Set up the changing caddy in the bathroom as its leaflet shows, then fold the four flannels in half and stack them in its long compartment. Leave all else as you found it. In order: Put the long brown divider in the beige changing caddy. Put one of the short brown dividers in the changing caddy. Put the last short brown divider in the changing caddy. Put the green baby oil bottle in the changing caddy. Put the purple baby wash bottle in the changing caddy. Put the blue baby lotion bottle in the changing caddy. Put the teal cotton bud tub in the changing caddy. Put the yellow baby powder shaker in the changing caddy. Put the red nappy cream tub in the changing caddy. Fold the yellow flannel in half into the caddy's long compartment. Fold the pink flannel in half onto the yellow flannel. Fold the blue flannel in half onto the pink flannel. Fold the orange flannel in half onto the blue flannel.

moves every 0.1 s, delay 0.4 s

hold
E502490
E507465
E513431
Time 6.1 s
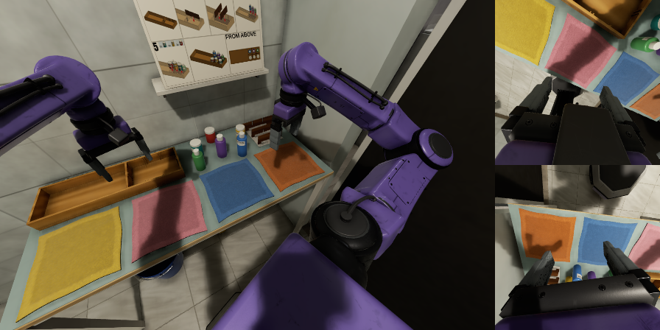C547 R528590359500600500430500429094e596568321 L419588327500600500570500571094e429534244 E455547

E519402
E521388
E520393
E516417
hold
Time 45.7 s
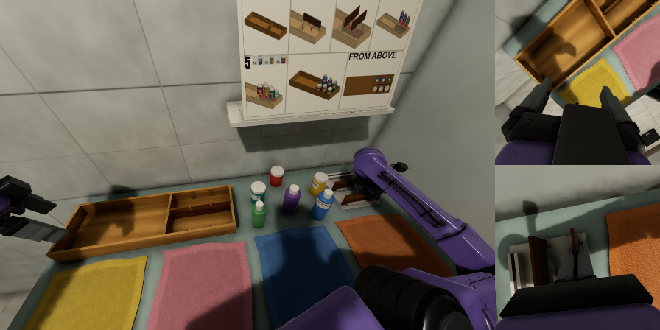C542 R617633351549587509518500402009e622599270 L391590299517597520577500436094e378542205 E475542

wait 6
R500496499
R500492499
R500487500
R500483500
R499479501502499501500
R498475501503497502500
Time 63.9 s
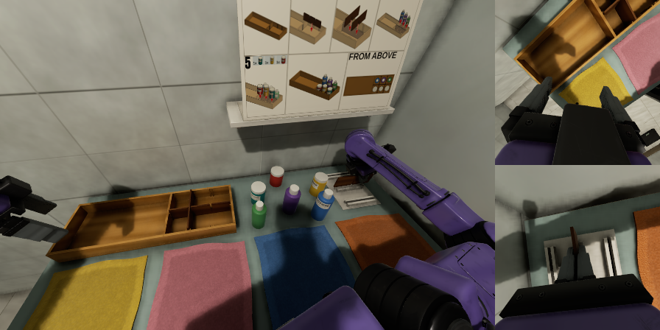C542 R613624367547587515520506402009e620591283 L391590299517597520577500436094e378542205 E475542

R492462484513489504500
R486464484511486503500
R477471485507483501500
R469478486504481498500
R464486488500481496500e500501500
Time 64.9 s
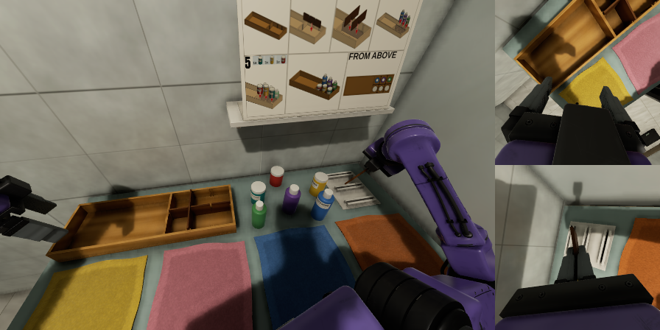C542 R598597354526581553557531424009e619606271 L391590299517597520577500436094e378542205 E475542

R461498492495482494500
R461498491495482494500
R460498491496481495500
R458498491496481495500
R455498490496481495500
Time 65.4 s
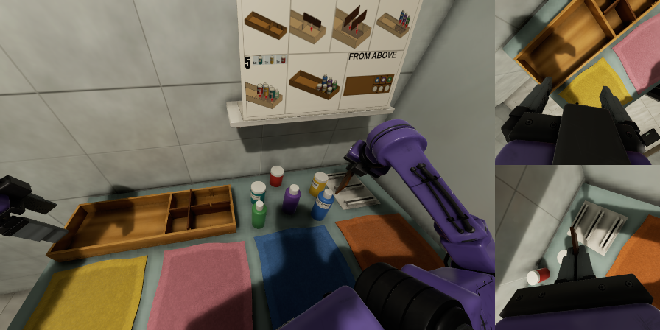C542 R580595350518582554580520443009e620599275 L391590299517597520577500436094e378542205 E475542

R451498490496482495500
R447499489496482495500
R443500488497483495500
R441501488497484497500
R440501488498486498500
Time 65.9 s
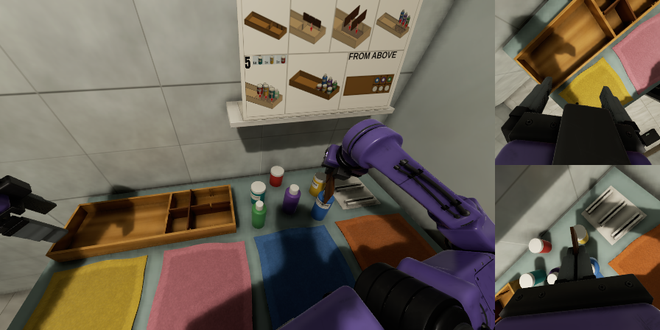C542 R559594346510584553595508469009e620589284 L391590299517597520577500436094e378542205 E475542

R440502489499488499500
R440502489499490499500
R440503489499491500500
R440503489500492501500
R441503490500492501500
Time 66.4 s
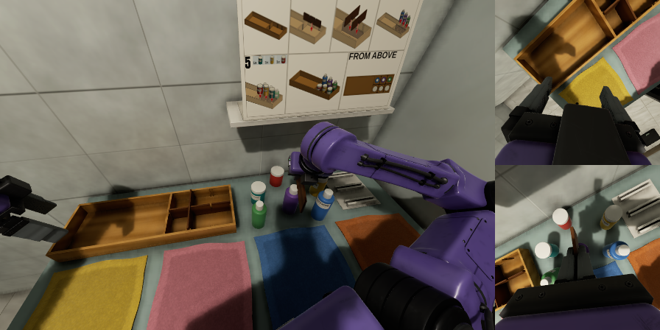C542 R532595340503586551600501492009e612567300 L391590299517597520577500436094e378542205 E475542

R442503490500492501500
R443503492500492501500
R443505493500492501500
R444506497500492501500e449489516
R446508501500493501500e451496515
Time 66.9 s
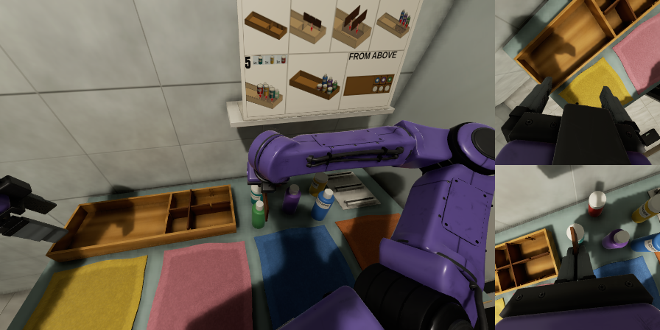C542 R505597335498586550600500505009e590546313 L391590299517597520577500436094e378542205 E475542

R452513509500495501500e456504515
R458516517500497501500
R465519523
R471520526
R477521526
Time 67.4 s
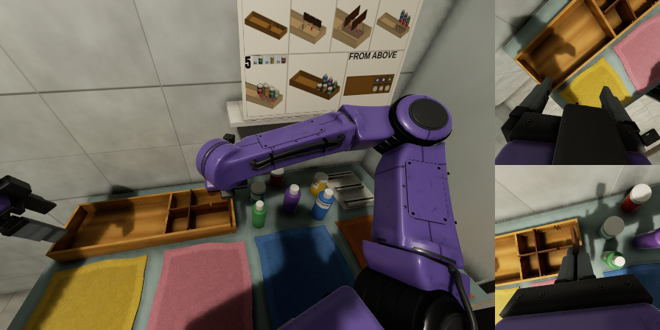C542 R480600334493587549599499516009e566541320 L391590299517597520577500436094e378542205 E475542

R481521522e484518509
R488521515
R494520508
R499516504
R500512502
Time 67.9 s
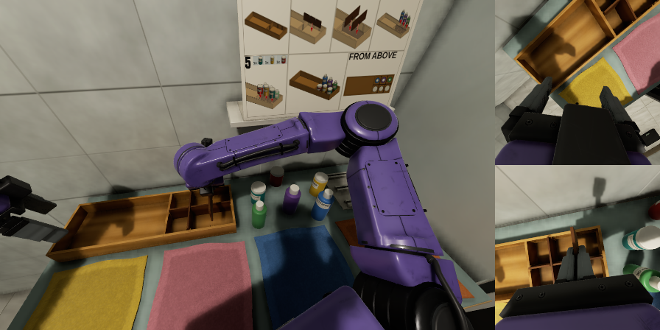C542 R467610344492587549598499518009e554547325 L391590299517597520577500436094e378542205 E475542

hold
R500502500
hold
hold
hold
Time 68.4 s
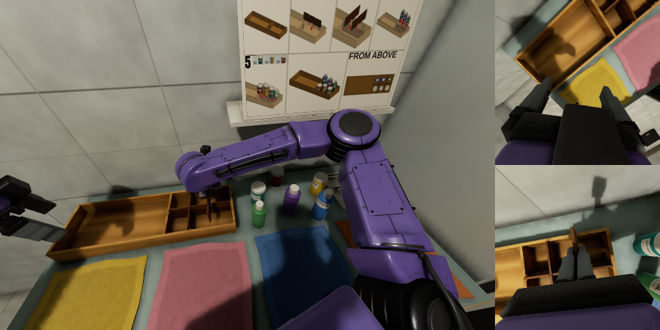C542 R465617346491587549598500518009e551550326 L391590299517597520577500436094e378542205 E475542

R501503500
R501505499
R501507498
R500507499
R500508499
R500508500
R501508500
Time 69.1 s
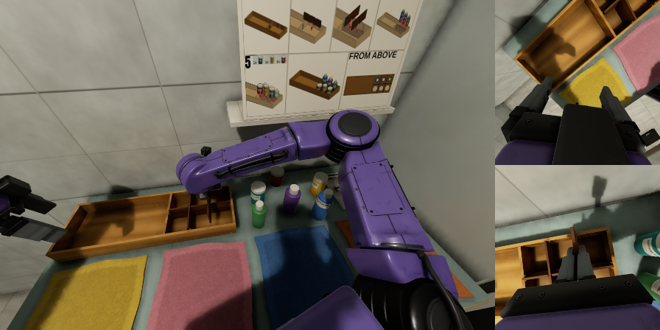C542 R465618346491587549598500517009e551551326 L391590299517597520577500436094e378542205 E475542

R500507500
R500505500
hold
hold
hold
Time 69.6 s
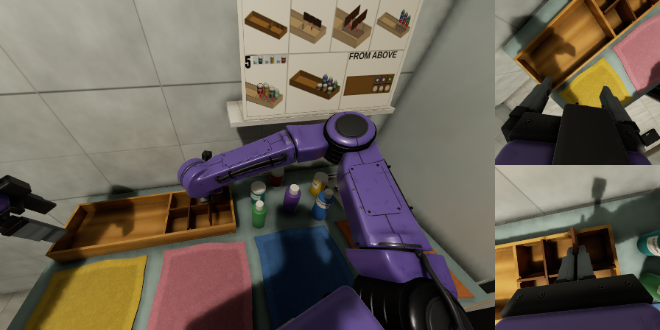C542 R466622346491587549598500517009e551552327 L391590299517597520577500436094e378542205 E475542

R500503500e501505502
R500507500
R500510500
R500510500
R500510500
R500510500
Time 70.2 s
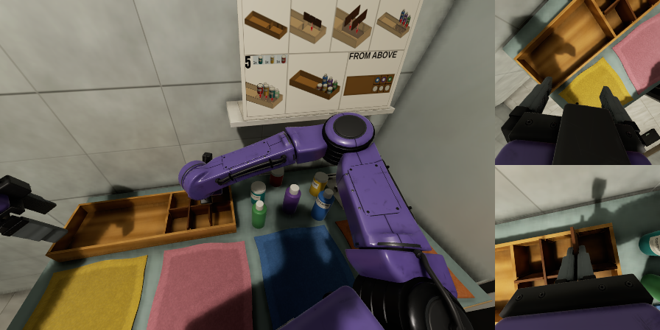C542 R465624346491587549598500517009e551554327 L391590299517597520577500436094e378542205 E475542

R500509500
R500508500
R500508500
R500507500
R500506500
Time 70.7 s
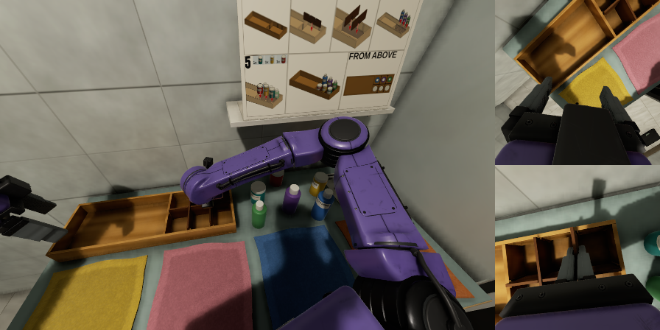C542 R465629346491587549598500518009e550556328 L391590299517597520577500436094e378542205 E475542

R500506500
hold
hold
hold
R501503500500500500507
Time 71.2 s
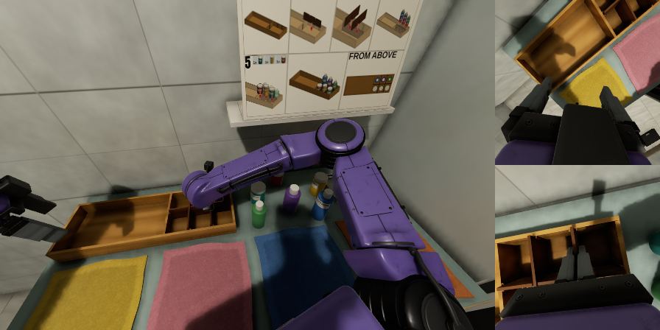C542 R465632346491587549598500518009e549557328 L391590299517597520577500436094e378542205 E475542

hold
R501502500500500500510
R500502500499500500507
R500499500500500500508
R500498499
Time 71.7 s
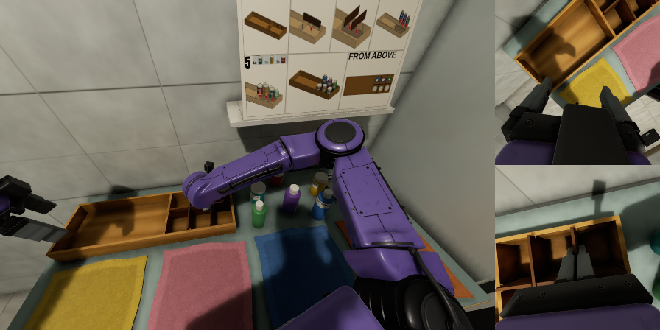C542 R465632346491586550598500518009e549557329 L391590299517597520577500436094e378542205 E475542

R500498499500500500505
R500498500
hold
hold
hold
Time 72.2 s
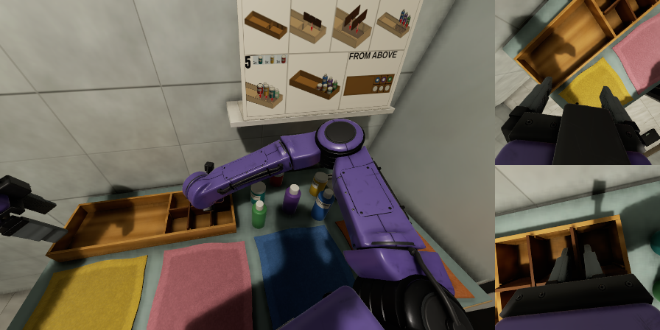C542 R465632346491587549598500518032e549557328 L391590299517597520577500436094e378542205 E475542

hold
R500494499e502500500
R500487499e503497499
R500478498e504490497
R501471498e505486496
R504467496500501500500e507483494
R509465493500504500507e509481493
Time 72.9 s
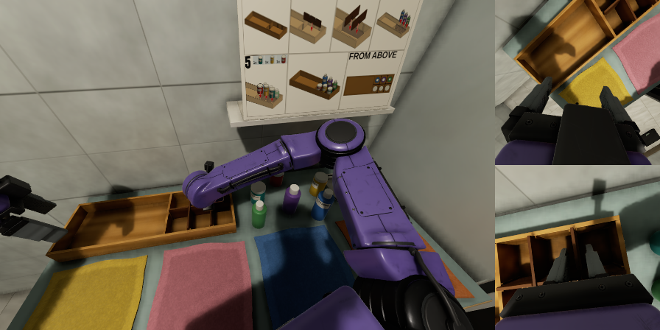C542 R465631346491587549598500518032e550556328 L391590299517597520577500436094e378542205 E475542

R518467489500508500500e510478490
R526469484500512500513e514475488
R534472480500516499500e517473485
R539473477500518499505e519473483
R543477477500519499500
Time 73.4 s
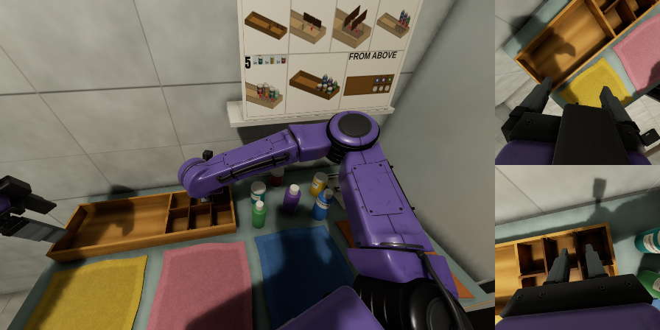C542 R468617344492587549599501515039e554548325 L391590299517597520577500436094e378542205 E475542

R545482479500520500500
R547491483499520500500
R548499487499519499500
R546506490499517499500e526496489
R542510492500515499500e524500492
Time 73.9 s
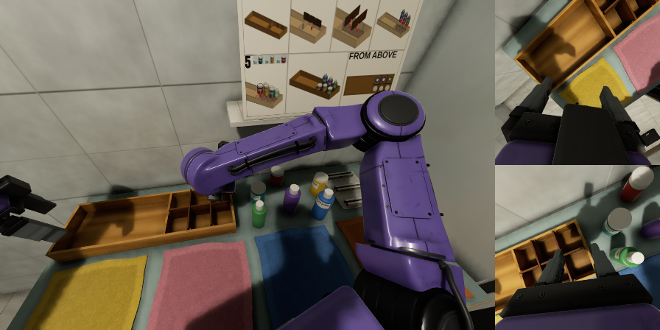C542 R484604334505586550599501489051e564536317 L391590299517597520577500436094e378542205 E475542

R532515495500512499500e517504497
R522519498500508499500
R511521501
R505521502
R502517502
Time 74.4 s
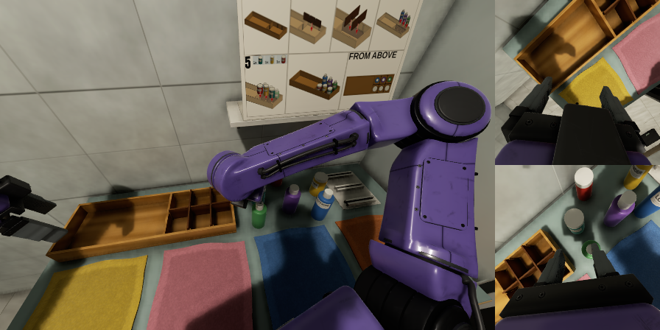C542 R505605329518587547593501463051e576534312 L391590299517597520577500436094e378542205 E475542

R501513501
hold
hold
hold
R500500500500500500493
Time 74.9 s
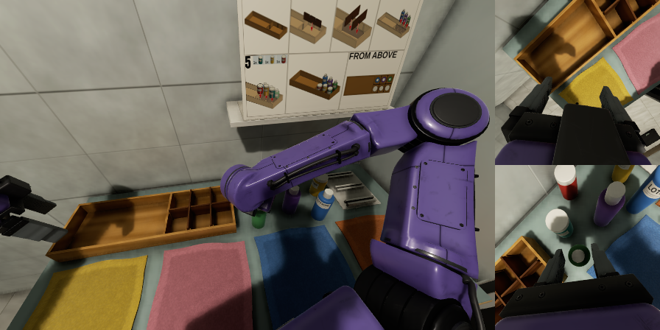C542 R509614329521586546591500458051e576537315 L391590299517597520577500436094e378542205 E475542

hold
hold
hold
R501500500500500500493
hold
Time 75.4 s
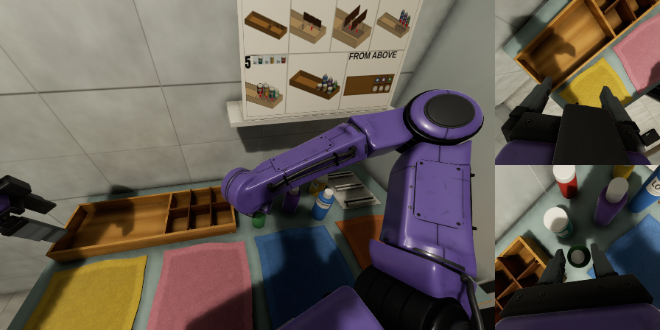C542 R509615329521586546591500458044e575537315 L391590299517597520577500436094e378542205 E475542

R500500500500500500493
hold
R500500500500500500496
hold
R500500500500500500493
